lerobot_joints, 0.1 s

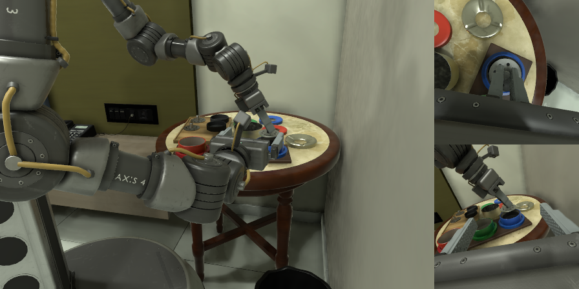R joints -18 4 2 89 -47 17 -10, 395 -105 270, 72 69 0, 69 -72 0, 110. L joints 30 13 -61 87 -30 -66 -104, 519 23 230, 47 -15 -87, -30 -95 0, 12. Torso joints 664. Base. Camera 56 -697 532, 36 85 -38, 91 -40 -4
{"right_j1.pos": -17.9, "right_j2.pos": 4.5, "right_j3.pos": 2.2, "right_j4.pos": 89.1, "right_j5.pos": -46.7, "right_j6.pos": 16.8, "right_j7.pos": -9.9, "right_grip.pos": 100, "left_j1.pos": 30.3, "left_j2.pos": 12.7, "left_j3.pos": -61.1, "left_j4.pos": 87.3, "left_j5.pos": -30.2, "left_j6.pos": -66.3, "left_j7.pos": -104.2, "left_grip.pos": 10, "t1.pos": 663.6, "forward.pos": 0.0, "left.pos": 0.0, "turn_left.pos": 0.0}

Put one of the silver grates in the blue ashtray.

{"right_j1.pos": -17.9, "right_j2.pos": 4.5, "right_j3.pos": 2.2, "right_j4.pos": 89.1, "right_j5.pos": -46.7, "right_j6.pos": 16.8, "right_j7.pos": -9.9, "right_grip.pos": 100, "left_j1.pos": 31.1, "left_j2.pos": 12.9, "left_j3.pos": -64.2, "left_j4.pos": 84.8, "left_j5.pos": -26.9, "left_j6.pos": -63.9, "left_j7.pos": -104.8, "left_grip.pos": 0, "t1.pos": 663.6, "forward.pos": 0.0, "left.pos": 0.0, "turn_left.pos": 0.0}
